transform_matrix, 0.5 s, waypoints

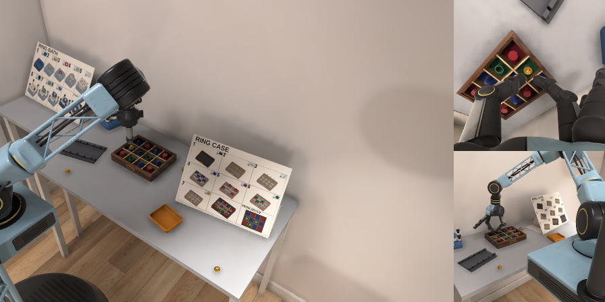R 698 79 897, 3 4 -100, 69 72 5, 14, tips 0 -20 175, 30 124 157, 0 17 178, -30 122 159. Camera -209 -905 1987, 67 35 -65, 54 -83 11
matrix: -0.724 0.690 0.026 0.698 0.690 0.722 0.041 0.079 0.009 0.047 -0.999 0.897; gripper: 0.014; thumb: 0.000 -0.020 0.175; index: 0.030 0.124 0.157; middle: 0.000 0.017 0.178; ring: -0.030 0.122 0.159

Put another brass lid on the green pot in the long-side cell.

matrix: -0.765 0.644 0.023 0.670 0.645 0.763 0.042 0.092 0.010 0.047 -0.999 0.929; gripper: 0.030; thumb: 0.000 -0.028 0.175; index: 0.030 0.125 0.157; middle: 0.000 0.026 0.178; ring: -0.030 0.125 0.157
